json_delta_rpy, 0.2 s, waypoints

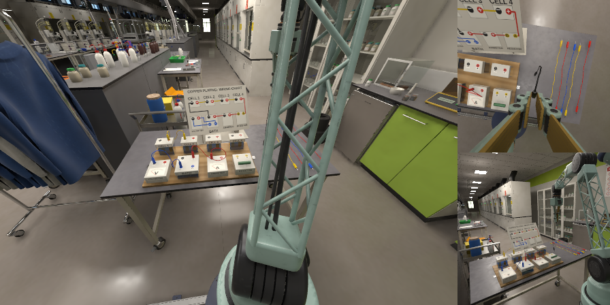R 319 -657 401, 0 0 -100, -71 -71 0, 12. Base. Camera 32 141 645, 46 -62 -63, -80 -60 0

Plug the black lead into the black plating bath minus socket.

{"arm": {"position": {"x": 4.6, "y": 12.3, "z": 100.2}, "grip": 0.00}, "base": {"forward": 0.1, "left": 0.1, "turn_left": 0.0}}
